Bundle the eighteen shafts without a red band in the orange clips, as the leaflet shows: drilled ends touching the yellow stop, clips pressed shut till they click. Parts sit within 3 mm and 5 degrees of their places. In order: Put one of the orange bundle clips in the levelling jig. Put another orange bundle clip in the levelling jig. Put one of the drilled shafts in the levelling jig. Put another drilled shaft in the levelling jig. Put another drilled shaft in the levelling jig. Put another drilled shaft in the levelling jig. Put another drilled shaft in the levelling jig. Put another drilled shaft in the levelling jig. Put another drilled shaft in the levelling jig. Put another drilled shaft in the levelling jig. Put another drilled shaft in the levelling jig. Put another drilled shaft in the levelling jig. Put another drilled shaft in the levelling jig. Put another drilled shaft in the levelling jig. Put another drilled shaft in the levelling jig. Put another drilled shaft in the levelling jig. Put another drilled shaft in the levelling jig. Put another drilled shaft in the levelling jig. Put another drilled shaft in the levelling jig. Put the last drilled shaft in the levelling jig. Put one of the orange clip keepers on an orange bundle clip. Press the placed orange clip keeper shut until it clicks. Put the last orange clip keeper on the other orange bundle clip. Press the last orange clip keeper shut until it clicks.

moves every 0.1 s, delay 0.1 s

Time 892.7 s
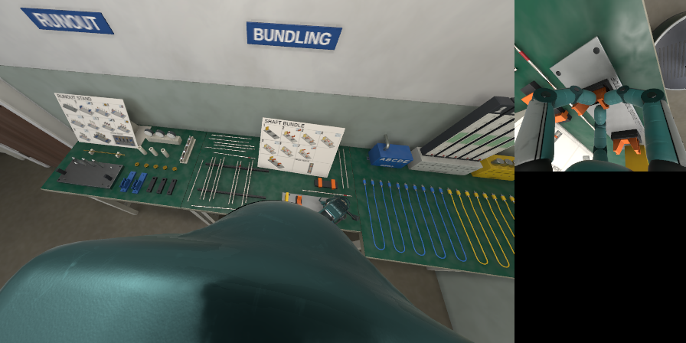C561 R594720316501598520408509463015t500484636i513508637m486508636e526641263

R500491500t500496500i503502500m497502500
R500490500t500492500i508505500m493504500
R500491500t500494500
R497490501500501500500
R491487502499503500500
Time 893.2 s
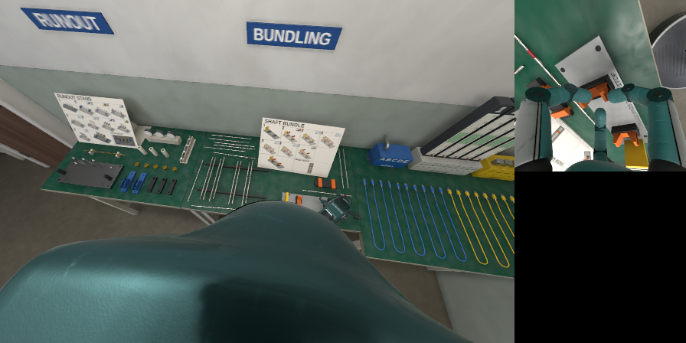C561 R594715316501598520407509463032t500475636i521512637m480512636e524641261

R476487503498507501500
R459488505497512501500
R444492504497517501500
R435495502496521501500
R431499499495523502500
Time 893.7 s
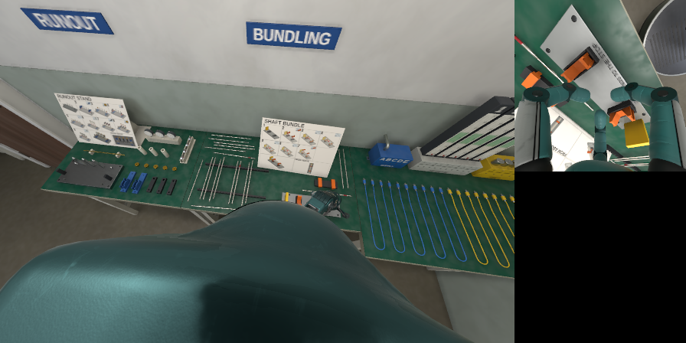C561 R574709317504599515402507483034t500475636i522513637m478512636e510644255

R434500495496524502500
R438501492496524503500
R442503489495524504500
R445507487495524505500
R449513486496524505500
